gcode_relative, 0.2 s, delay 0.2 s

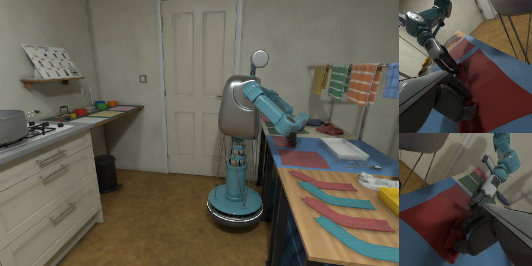R 392 -77 810, 1 0 -100, 4 100 0, 30, tips 15 24 125, 21 69 125, 4 69 126. L 381 79 799, 0 0 -100, -14 99 0, 26, tips 15 -26 125, 21 -68 125, 4 -67 125. Base. Camera 2 -1649 1322, -18 94 -29, 98 18 0

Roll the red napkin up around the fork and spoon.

T1 G91 G1 X0.0 Y0.0 Z0.0 A0.0 B0.0 C0.0 S21.0
T1 M100 (thumb) -0.3 6.4 0.0
T1 M100 (index) 0.0 -4.6 0.0
T1 M100 (middle) 0.0 -5.1 0.0
T2 G91 G1 X0.0 Y0.0 Z0.0 A0.0 B0.0 C0.0 S18.5
T2 M100 (thumb) -0.1 -5.7 0.0
T2 M100 (index) 0.0 5.2 0.0
T2 M100 (middle) 0.0 5.9 -0.9
